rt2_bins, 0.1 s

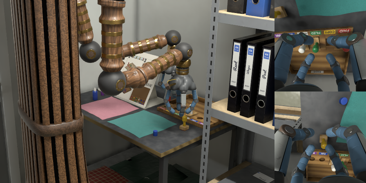R 465 -138 125, 0 0 -100, 44 90 0, 47, tips 0 -34 179, 33 0 179, 0 34 179, -34 0 179. L 570 60 135, 5 -7 -100, -79 61 -8, 53, tips 0 37 179, 36 0 179, 0 -36 179, -36 0 179. Base. Camera -584 -1586 841, 46 82 -33, 87 -49 1

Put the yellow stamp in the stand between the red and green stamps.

0 140 136 125 127 127 128 193 128 128 128 128 128 128 128 128 128 128 128 128 114 145 128 125 126 129 186 128 128 128 128 128 128 128 128 128 128 128 128 128 128 128
